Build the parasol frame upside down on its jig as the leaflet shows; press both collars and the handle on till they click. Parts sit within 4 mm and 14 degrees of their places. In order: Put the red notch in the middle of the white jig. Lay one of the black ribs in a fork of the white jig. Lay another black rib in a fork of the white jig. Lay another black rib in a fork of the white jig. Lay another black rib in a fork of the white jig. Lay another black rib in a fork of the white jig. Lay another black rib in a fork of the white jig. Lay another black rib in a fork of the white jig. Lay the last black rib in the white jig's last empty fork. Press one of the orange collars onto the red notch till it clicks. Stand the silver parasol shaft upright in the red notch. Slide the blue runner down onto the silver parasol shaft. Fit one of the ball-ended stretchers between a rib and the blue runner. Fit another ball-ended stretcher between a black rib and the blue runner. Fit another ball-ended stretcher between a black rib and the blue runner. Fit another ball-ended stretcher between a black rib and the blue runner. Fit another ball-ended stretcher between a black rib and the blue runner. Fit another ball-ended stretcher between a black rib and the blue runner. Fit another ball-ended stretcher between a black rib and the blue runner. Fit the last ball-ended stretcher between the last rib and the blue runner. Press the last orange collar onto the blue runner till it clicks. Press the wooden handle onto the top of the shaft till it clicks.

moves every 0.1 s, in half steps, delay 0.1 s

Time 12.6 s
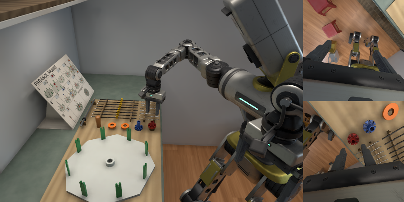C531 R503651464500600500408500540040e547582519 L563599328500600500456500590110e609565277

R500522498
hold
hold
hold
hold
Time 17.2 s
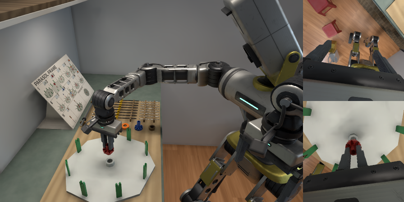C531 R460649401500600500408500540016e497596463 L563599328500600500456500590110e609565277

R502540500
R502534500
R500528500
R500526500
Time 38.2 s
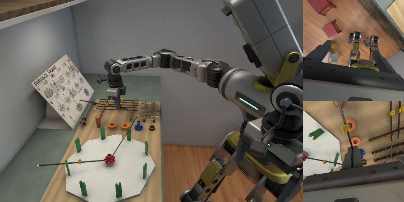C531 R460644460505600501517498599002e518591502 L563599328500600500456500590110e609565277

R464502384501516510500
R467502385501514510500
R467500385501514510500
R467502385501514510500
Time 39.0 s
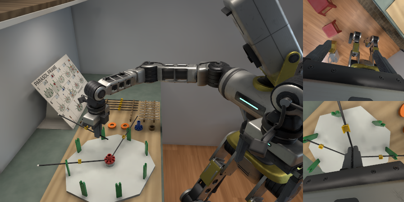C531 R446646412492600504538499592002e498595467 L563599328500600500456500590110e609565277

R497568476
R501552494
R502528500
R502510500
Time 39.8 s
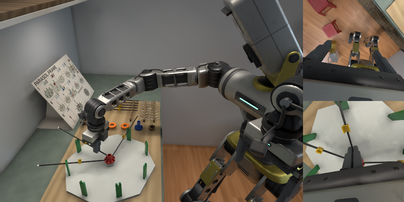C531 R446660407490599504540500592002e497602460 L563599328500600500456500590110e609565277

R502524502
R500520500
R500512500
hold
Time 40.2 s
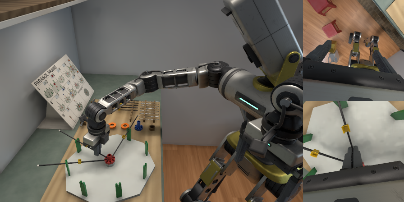C531 R446664407491599504540500592002e497603459 L563599328500600500456500590110e609565277

hold
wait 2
R500500500500500500518
hold
hold
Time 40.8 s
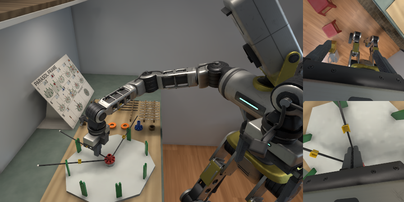C531 R446664407491599504540500592017e498604459 L563599328500600500456500590110e609565277

hold
R500484500
R500458500
R503432510
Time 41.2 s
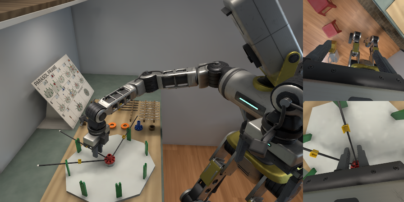C531 R446663407491599504540500592020e497603460 L563599328500600500456500590110e609565277

R509416525500498498500
R521424552499494496500e508466557
R533454584497490494500e522474590
R542482605497488490500
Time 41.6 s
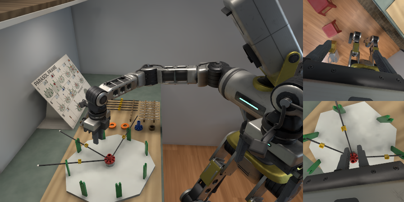C531 R448647413491600504538500593020e498597467 L563599328500600500456500590110e609565277

R545494611499486490500
R545496611499486490500
R545498611497486490500
R543500613497486490500
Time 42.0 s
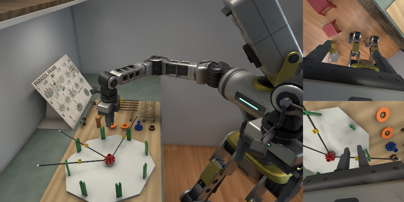C531 R457644436497600502529499596020e507595488 L563599328500600500456500590110e609565277

R539500614499486490500
R533504615499486490500
R527510615499486490500
R519514616499486490500
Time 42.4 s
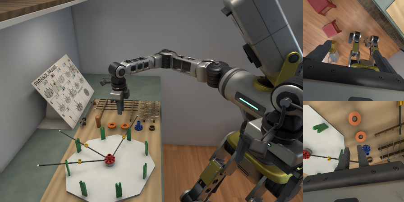C531 R466644460503600500518500598020e521591505 L563599328500600500456500590110e609565277

R512518618499486492500
R509524616501488492500
R509528614501488492500
R507544596501488492500
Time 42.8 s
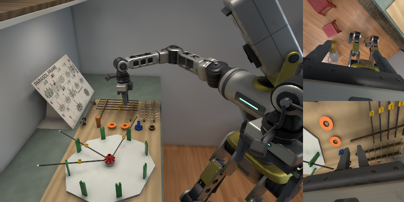C531 R469648485510600499508500600020e531588512 L563599328500600500456500590110e609565277

R505566566499492496500
R502572534500496498500
R500560514
R500540502
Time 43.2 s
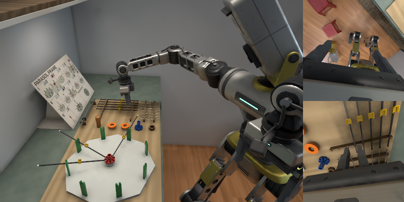C531 R470661500514599499502500600020e532589513 L563599328500600500456500590110e609565277

hold
hold
R500500500
hold
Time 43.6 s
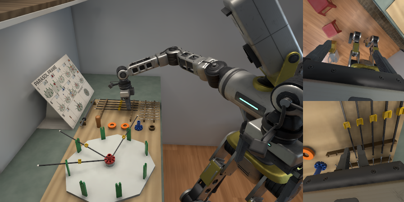C531 R470666501514599500502500600020e531590512 L563599328500600500456500590110e609565277

R500508500
R500520500
R500528500
R500528500
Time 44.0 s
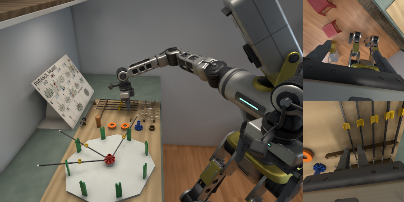C531 R470669501514599500502500600020e530590512 L563599328500600500456500590110e609565277

R500520500
R500510500
R500502500500500500480
hold
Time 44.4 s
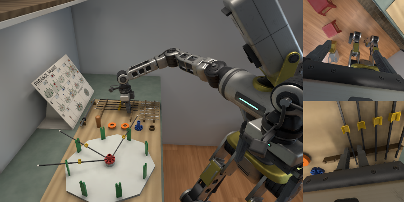C531 R470672501514599500502500600018e529592511 L563599328500600500456500590110e609565277

hold
hold
R500486500
R500460500
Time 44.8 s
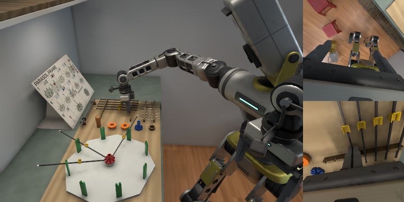C531 R470672501514599500502500600002e529592511 L563599328500600500456500590110e609565277

R500428500
R500404500
R498396482500494500500
R492406453498486502500
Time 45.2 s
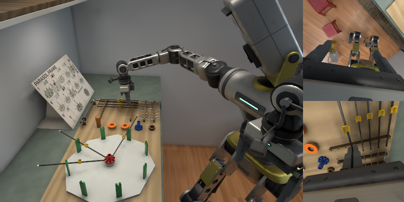C531 R470655500513599500502500600002e532588513 L563599328500600500456500590110e609565277

R488434421498476502500
R484468397497470504500
R483492383495466505500e460512475
R482500379495466507500e454510470
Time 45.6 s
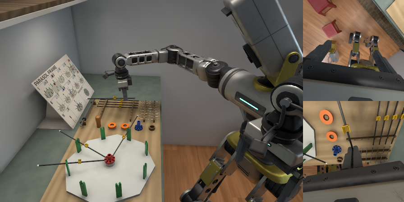C531 R467643483510599500483501599002e529589511 L563599328500600500456500590110e609565277

R482502379495466507500
R482502381495464507500
R482502381495464507500
R482502381497466506500
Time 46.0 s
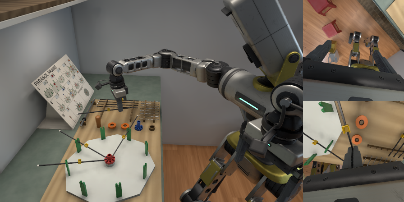C531 R464644460506600499461503592002e519591503 L563599328500600500456500590110e609565277

R482502379497466506500
R482502381495466507500
R482500381495466507500e454508425
R482500381495466507500e457504421
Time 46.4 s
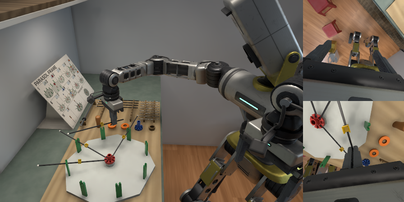C531 R460644431502600497436503577002e507595489 L563599328500600500456500590110e609565277

R484502379495464507500e460506412
R482502381495464507500e466506408
R482504381495466507500e474504407
R484508381495466509500e479502404
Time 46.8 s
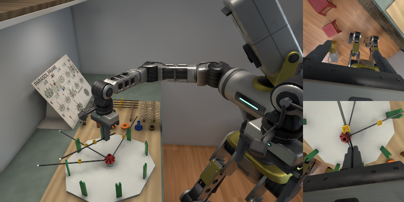C531 R456644405499600494418502557002e499596470 L563599328500600500456500590110e609565277

R487526399495470507500
R491554433497480504500
R496570468498490502500
R501564492498496502500
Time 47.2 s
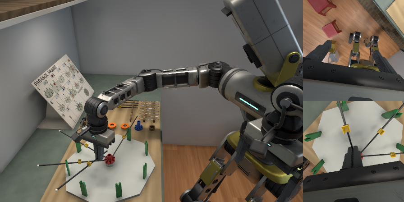C531 R454652386496600491409500541002e496599452 L563599328500600500456500590110e609565277

R500540502
R500518502
hold
hold
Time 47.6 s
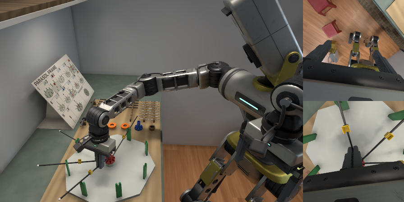C531 R454660386496599490408500540002e497603451 L563599328500600500456500590110e609565277

hold
R498508502
R498518502500498500500
R498522502
R500518502
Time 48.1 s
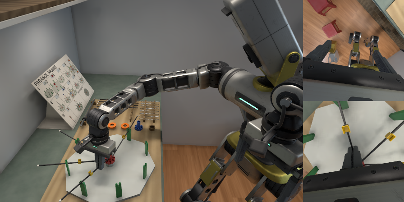C531 R453662386496599490408500539002e497604451 L563599328500600500456500590110e609565277

R500512500
R500504500
hold
hold
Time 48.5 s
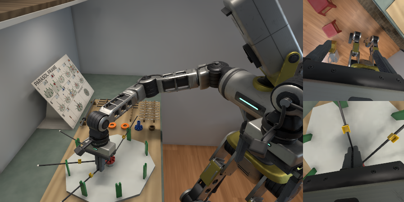C531 R453664387496599491408500539002e497605451 L563599328500600500456500590110e609565277

R500500500500500500518
hold
hold
hold
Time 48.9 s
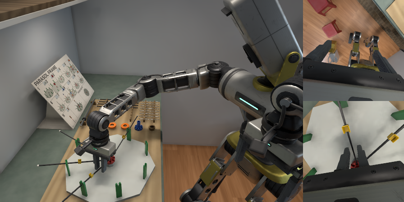C531 R453664387496599491408500539020e497605451 L563599328500600500456500590110e609565277

R500486500
R500460500
R501432510500504500500
R505416526502508498500e493458527
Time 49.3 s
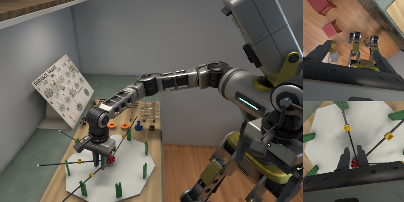C531 R454658387496599490408500540020e497604451 L563599328500600500456500590110e609565277

R509424555504514497500
R516454589503524496500
R521482610503530496500
R522496618505532495500
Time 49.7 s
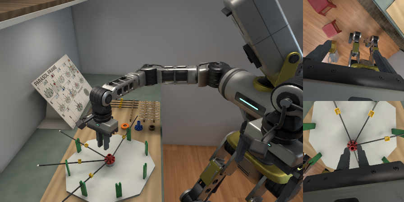C531 R456645401496600493415501552020e497597462 L563599328500600500456500590110e609565277

R522498618505534493500
R522498618505534493500
R522498618505532493500
R521498616505532493500
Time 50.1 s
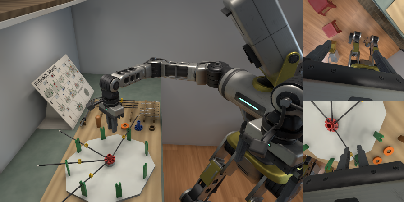C531 R461644426499600497430501571020e504596483 L563599328500600500456500590110e609565277

R521500616507534495500
R521498616505534495500
R522500618505532493500
R518504619505532493500
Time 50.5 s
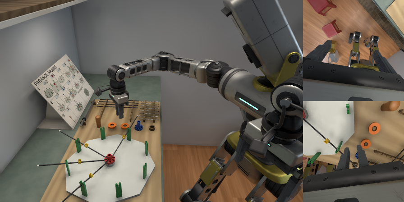C531 R465644452502600501450501586020e515594499 L563599328500600500456500590110e609565277

R513510617503532494500
R509514616503532494500
R509516614503532494500
R507516616501532494500
